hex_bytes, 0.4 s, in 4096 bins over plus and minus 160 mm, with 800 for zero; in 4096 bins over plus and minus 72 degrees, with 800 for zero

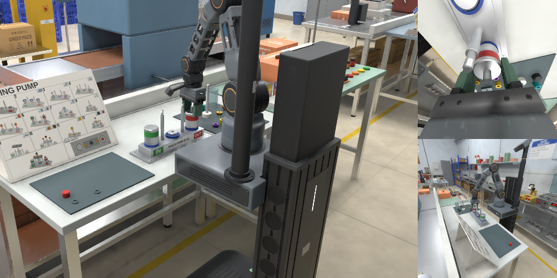R -42 623 1577, 0 100 1, -67 -1 75, 51. Base. Camera 730, 2 43 90, 100 -4 0

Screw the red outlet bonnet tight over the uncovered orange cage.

7F680C8028057FED54939800800800
